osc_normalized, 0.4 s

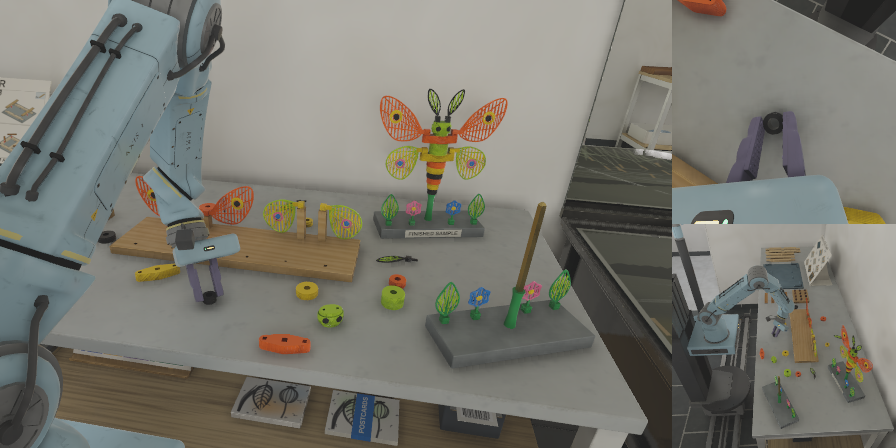R 432 -15 23, -44 -36 -82, -64 77 0, 22. Base. Camera -126 -317 464, 88 13 -45, 16 -99 4

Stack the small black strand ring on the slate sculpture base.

[-0.001, -0.001, 0.088, 0.000, 0.000, 0.000, 0.44, 0.000, 0.000, 0.000]
